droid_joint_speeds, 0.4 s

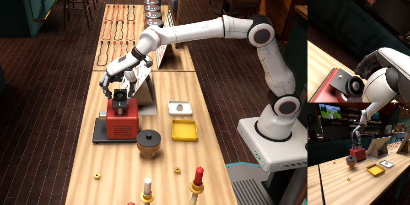R joints 17 24 80 -5 45 -24, 761 -177 1006, 1 0 -100, 99 -16 1, 68, tips 21 22 177, 34 111 178, 9 111 178, -14 57 94, -30 55 85. Torso joints 429. Base. Camera 884 919 1780, -20 -78 -60, -97 22 4

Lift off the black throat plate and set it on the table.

[0.00, 0.00, 0.00, 0.00, 0.00, 0.00, 0.67, 0.000, 0.035, 0.000, 0.000, -0.031, 0.000, 0.000, -0.032, -0.001, 0.000, 0.000, 0.000, 0.000, 0.000, 0.000, 0.000, 0.000, 0.000, 0.000]
